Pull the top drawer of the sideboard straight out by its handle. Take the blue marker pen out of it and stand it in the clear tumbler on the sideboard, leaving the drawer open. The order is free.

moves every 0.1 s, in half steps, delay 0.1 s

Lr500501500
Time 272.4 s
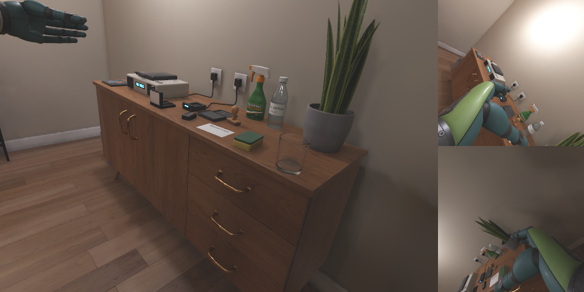C523 R560487304461511592592507538096t515488623i521606624m504606625r487607622l472604602e520533192 L422495403591505541542499409096t515512623i521394624m504394625r487393622l472396602e375519280

L508510499502502504500t500499500r500505500l500503502
L521524500506504511500t500491502i500505501m500503500r500506500l500504502
L538540499511506518500t500498501i500502501r500502500l500501501e485488503
L555556497516508524500t500495501i500505501m500505500r500505500l500503501e471480509
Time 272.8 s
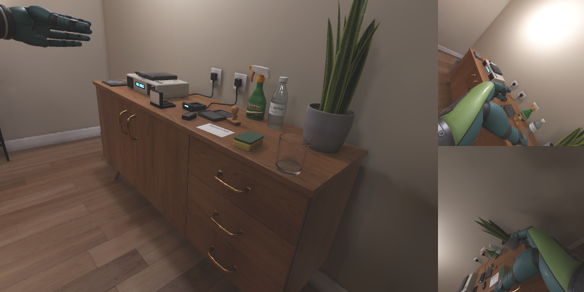C523 R560487304461511592592507538096t515488623i521606624m504606625r487607622l472604602e520533192 L425498403591508540540504408096t515507624i521398625m504395625r488398622l472399604e375519280

L562566495519510530500t500495500i500506500m500509500r500505500l500506503e480488514
L564570497519512530500m500511500r500505500l500505503e494500519
L564570497519512530500t500491500i500508500m500512500r500505500l500505503e502508523
L564570497518512531500t500496500i500505500m500505500r500506500l501502501e512514523
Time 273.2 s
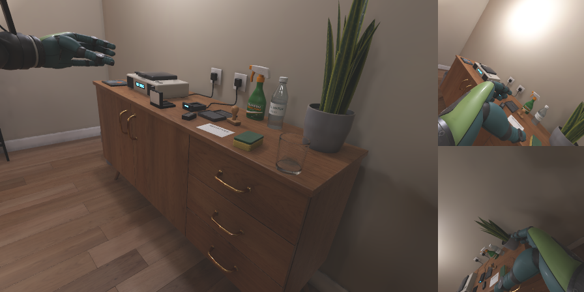C523 R560487304461511592592507538096t515488623i521606624m504606625r487607622l472604602e520533192 L438513402591522535530524408082t515502625i521404625m504406625r488403622l472404606e371517283

L565568495518510531500t500492500i500509500m500505500r500510500l501506502e524524518
L566568497519510533500t500496500i500505500m500506500r500505500l500509502e538530514
L565570495521512531500t500491500i500508500m500510500r500508500e546534511
L565568495519512530500t500491500m500505500l500506500e550534509
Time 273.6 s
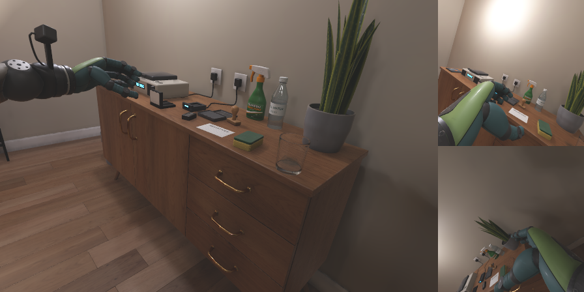C523 R560487304461511592592507538096t515488623i521606624m504606625r487607622l472604602e520533192 L452528401587538533515542411065t515494625i521413625m504414625r488412622l472413609e377522287

L565568495518510531500t500490500i500509500m500505500r500510500l500505500e537524519
L565568495519512533500t500497500i500505500m500505500r500505500l500505500e529520522
L565568495519512530500t500497500i500505500m500505500r500505500l500505500e526518525
L568570495519510530500t500497500i500503500m500504500r500503500e533520523
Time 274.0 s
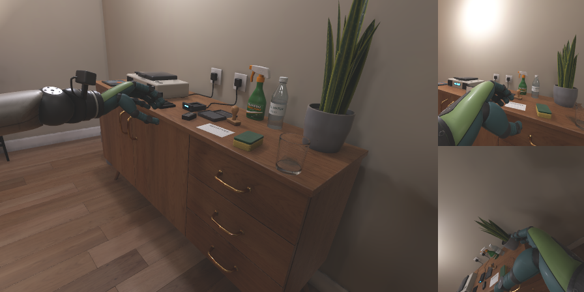C523 R560487304461511592592507538096t515488623i521606624m504606625r487607622l472604602e520533192 L466544400579552532497556417048t515485625i521422626m504422625r488421622l472420609e386528290

L565570495519510530500t500495499i500504499m500501499e540520518
L563570494518512531500t501488498i500507499m500503499e539518523
L563570494518512531500t500498500i500501500m500501500e544518519
L566570494521510531500t500503501i500498501m500500501e558520513
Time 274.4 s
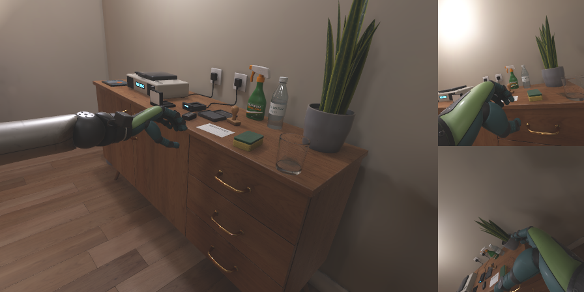C523 R560487304461511592592507538096t515488623i521606624m504606625r487607622l472604602e520533192 L480559399568564534477564427035t516477624i521428625m504425624r488424622l472422609e394533295

L566568494519510530500e567520508
L568570495518512531500e570518508
L568572498519510530500e576516510
L568574501518510528500e586512511
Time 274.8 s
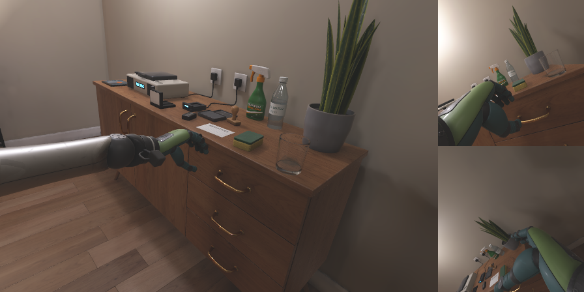C523 R560487304461511592592507538096t515488623i521606624m504606625r487607622l472604602e520533192 L494575399556573539457566439042t515482625i521425626m504425626r488424622l472422609e409537297

L563572510513508522500e584508522
L558570524508506515500e577504540
L548560531506502508500e563500546
L533542526e545496539
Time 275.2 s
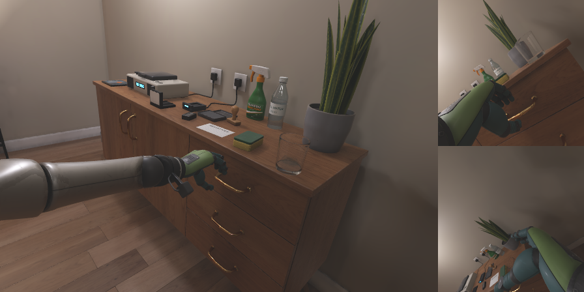C523 R560487304461511592592507538096t515488623i521606624m504606625r487607622l472604602e520533192 L507590402548577543445564447042t515482625i521425626m504425626r488424622l472422609e427539302

L518524516
L506508508
hold
hold
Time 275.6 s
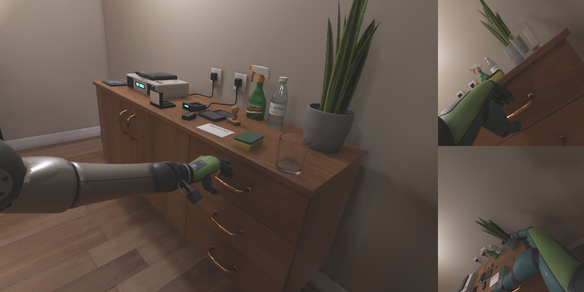C523 R560487304461511592592507538096t515488623i521606624m504606625r487607622l472604602e520533192 L510595405547576544445565447042t515482625i521425626m504425626r488424622l472422609e434538308

L500502500t500499500i500501500m500501500r500501500l500501500
L508514509
L514528520t500498500i500502500m500502500r500502500l500502500e527494534
L517532526r500502500
L515532526r500502500l500502500
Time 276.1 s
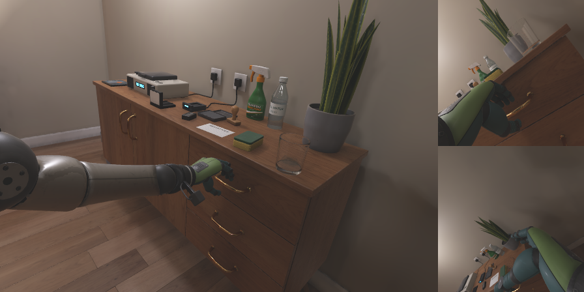C523 R560487304461511592592507538096t515488623i521606624m504606625r487607622l472604602e520533192 L512598407547576544445565447040t515481625i521426626m504426625r488425622l472423609e437537311

L514524517t500499500i500501500m500501500
L509516511t500497500i500504500m500503500r500503500l500503500
L505510507t499494500i500506500m500505500r500505500l500505500
Lt499494500i500506500m500505500r500505500l500505500
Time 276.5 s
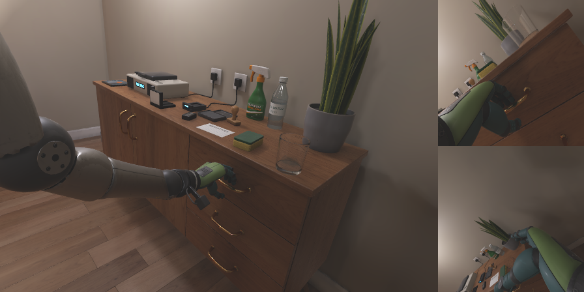C523 R560487304461511592592507538096t515488623i521606624m504606625r487607622l472604602e520533192 L515603411547576544445565447036t516479625i521428626m504428625r488428622l472425609e444535318

Lt500494500i500507500m500505500r500505500l500505500
Lt500494500i500506500m500505500r500505500l500505500
L500502500t500494500m500505500r500505500l500505500
Lt500495500i500501500m500505500r500501500l500505500
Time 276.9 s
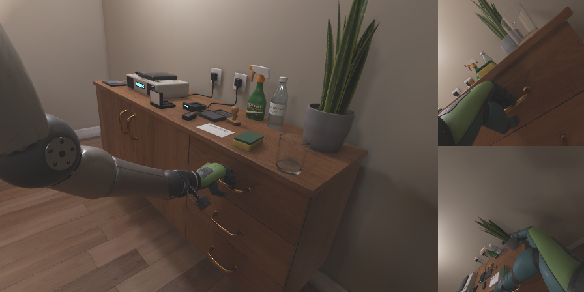C523 R560487304461511592592507538096t515488623i521606624m504606625r487607622l472604602e520533192 L515604412547576544445564447022t515471625i521435626m504434626r488434622l472432609e445535319

Lt500494499i500500499m500506499r500499500l500505500
Lt500494499m500501499l500505500
Lm500500499l500505500
Lt500497500l500505500
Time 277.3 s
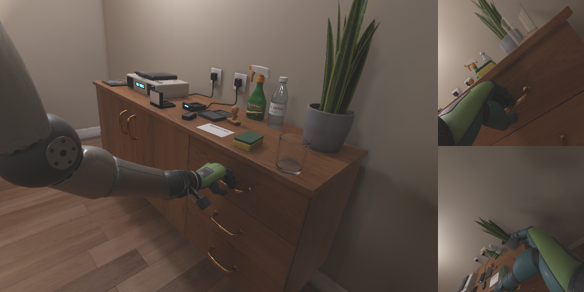C523 R560487304461511592592507538096t515488623i521606624m504606625r487607622l472604602e520533192 L515604412547577544444564447013t515464624i521435626m504438626r488433622l472439609e445535320

Lt500497500l501500500
hold
Lt500497500
Lt500497500
Lt500497500i500501500m500501500
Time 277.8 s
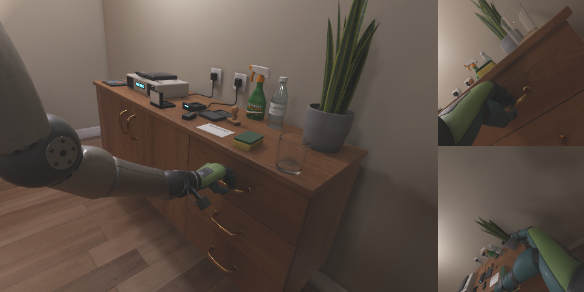C523 R560487304461511592592507538096t515488623i521606624m504606625r487607622l472604602e520533192 L515604412547577544444564448009t515459624i521435625m504436625r488433622l473439610e445535319

L494500495t500498499i500503499r500502499l500501500
L485500487t501489495i500508498m500504498r500503499
L470500474t503479489i499515495m500508496r500504499l500502499
L451502455t503474486i499521493m500512495r500506498e439518448
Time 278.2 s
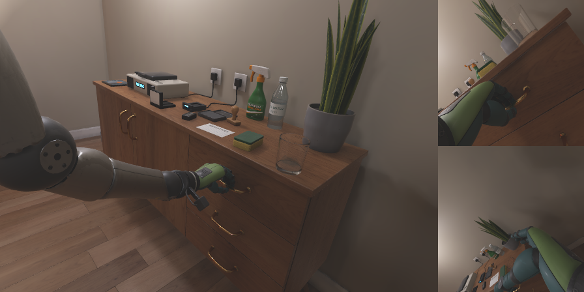C523 R560487304461511592592507538096t515488623i521606624m504606625r487607622l472604602e520533192 L514603411547576544444565448006t516454622i521432626m504434627r487432622l473440609e444535318

L432506435e420520431
L419516425t501493495i500516494m501516494r500503499e417514425
L432496435t502492495i499516495r500502500e426506433
L430498431t498518508i500501501m500497503r500500501l500500501e428500433
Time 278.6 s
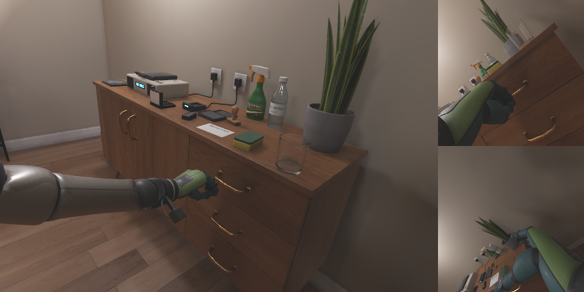C523 R560487304461511592592507538096t515488623i521606624m504606625r487607622l472604602e520533192 L500604398547577544444564447000t517442616i521437625m504444622r487438620l473441609e430539305

L430500434t498515508i500503501m500499503r500502501l500503501e433494437
L428500433i500505500m500501502r500503501l500504500e433488440
L428500433i500507499m500504500r500504500l500505500e433484442
L428500430i500506499m500505500r500505500l500504500e438480444
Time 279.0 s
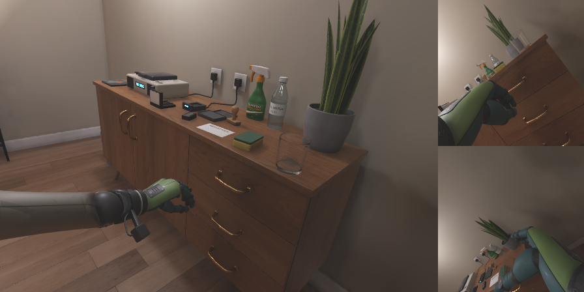C523 R560487304461511592592507538096t515488623i521606624m504606625r487607622l472604602e520533192 L485604383547577544444564447000t515457624i521441626m504444625r487440622l473444609e414537292

L428500433i500505500m500504500r500505500e441476446
L428500433i500504500m500504500r500505500e442472447
L436500439t500499500i500505500r500505500e450472457
L441500443t502486495i499506497m500503498e456474462
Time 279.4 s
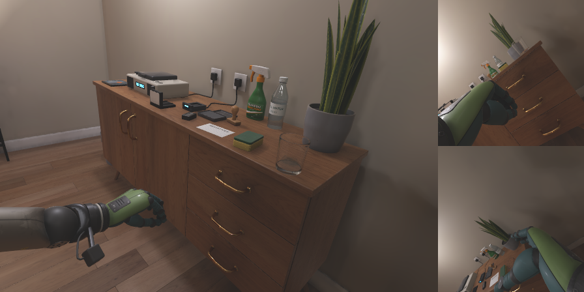C523 R560487304461511592592507538096t515488623i521606624m504606625r487607622l472604602e520533192 L469604369547577544444564447000t515458625i521447626m504449625r487447622l473447609e401532280

L456500459t502481493i499508496m500504498e470480471
L468502470t501492497i500503498m500502499e477484480
L480500483t501497499i500502499m500501500e484490491
Lt501498499e491496498
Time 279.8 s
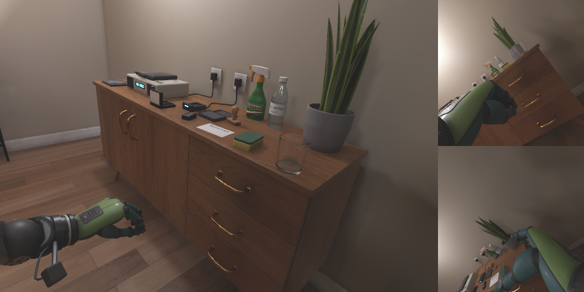C523 R560487304461511592592507538096t515488623i521606624m504606625r487607622l472604602e520533192 L461604361547577544444564447000t514455624i521446625m504449625r487449622l473447609e394528273

L498500499
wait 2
Lt502497499i500497501m501500500
Lt523488495i502474503m500492503r499494502l499499500
Lt541475484i504441495m498452507r497471505l495490502
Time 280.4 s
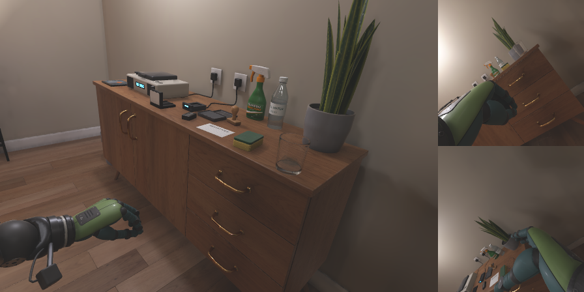C523 R560487304461511592592507538096t515488623i521606624m504606625r487607622l472604602e520533192 L460604360547577544444564448000t515456624i521445625m504449625r487449622l473447609e393527273

Lt543463471i505425477m499415490r495434496l487464498
Lt523458461i503441471m500416474r496425481l487445486
Lt501463464i501469477m502448472r499444476l492446476
Lt493478479l499470483
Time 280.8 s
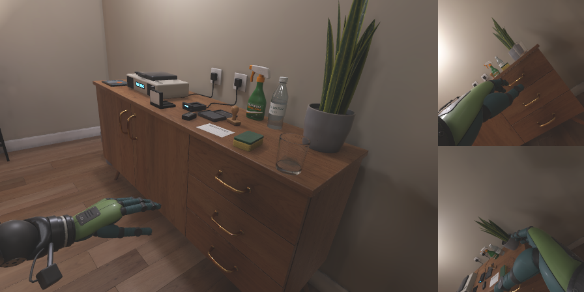C523 R560487304461511592592507538096t515488623i521606624m504606625r487607622l472604602e520533192 L460604360547577544444564448036t565419596i526369609m503368620r482386620l460412608e393527273

Lt495491491i500500499m501496496l501490492
Lt498500501i499517511m500508506r501502501l501500500
Lt502503503i498539513m500534515r502520510l502508505
Lt505506504i497549506m500552509r503542510l505527509
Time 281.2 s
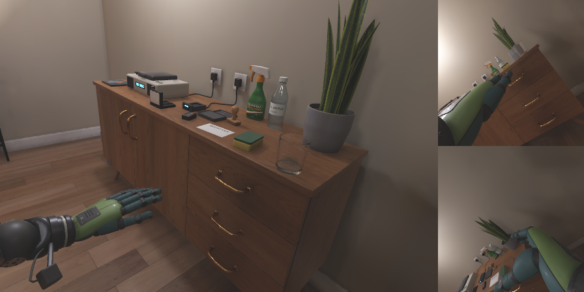C523 R560487304461511592592507538096t515488623i521606624m504606625r487607622l472604602e520533192 L460604360547577544444564448025t558398575i526364603m505351607r483362604l459383591e393527273

Li498538496m500550499r503548500l507540503
Lt504504502i499519495r502537492l506536494
Lm500512497r501519492l504520492
Li500504497m500506497r500507497
